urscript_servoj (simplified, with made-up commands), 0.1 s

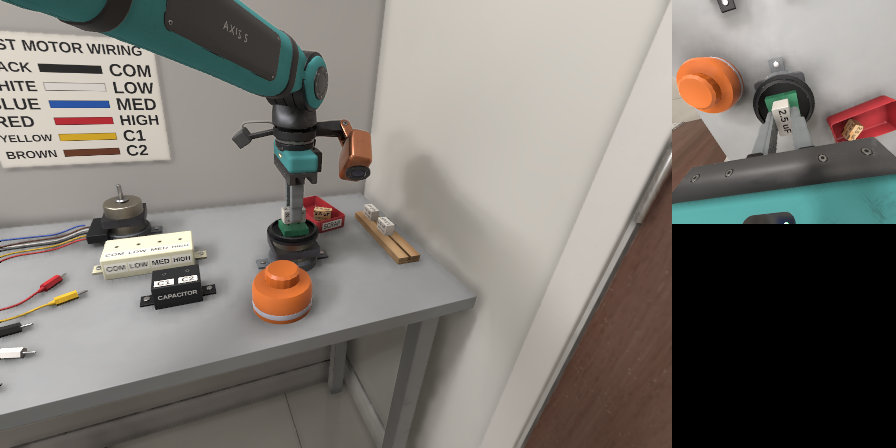R joints 58 3 105 0 72 46, 389 -516 106, 0 0 -100, 97 -23 0, 19. Camera -121 -231 389, 71 -53 -46, -57 -82 7
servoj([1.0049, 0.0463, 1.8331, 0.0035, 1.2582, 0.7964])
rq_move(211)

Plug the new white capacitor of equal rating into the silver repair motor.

servoj([1.0043, 0.0520, 1.8501, 0.0032, 1.2372, 0.7971])
rq_move(255)
